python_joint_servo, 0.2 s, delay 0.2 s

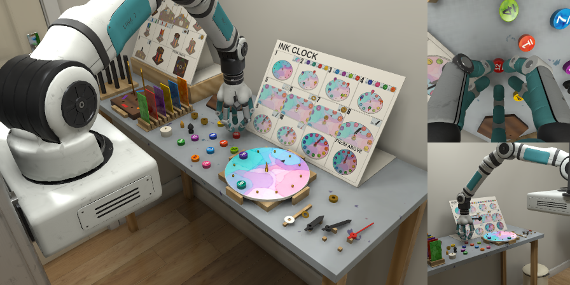R joints -26 66 71 0 43 -64, 639 281 47, -1 0 -100, 0 100 0, 31, tips 0 -23 146, 22 -7 147, 14 19 146, -14 19 147, -22 -7 146. Torso joints 812. Base. Camera -62 -584 721, 48 68 -55, 79 -61 -7
arm.servo_j([-0.450, 1.146, 1.246, 0.000, 0.753, -1.123])
arm.gripper.move(0.031)
arm.move_thumb(0.000, -0.023, 0.146)
arm.move_index(0.022, -0.007, 0.147)
arm.move_middle(0.014, 0.019, 0.146)
arm.move_ring(-0.014, 0.019, 0.147)
arm.move_little(-0.022, -0.007, 0.146)
torso.move(0.812)
base.move(0.000, 0.000, 0.000)

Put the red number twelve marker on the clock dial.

arm.servo_j([-0.449, 1.175, 1.231, 0.002, 0.737, -1.129])
arm.move_index(0.022, -0.007, 0.146)
arm.move_middle(0.014, 0.019, 0.147)
arm.move_little(-0.022, -0.007, 0.145)
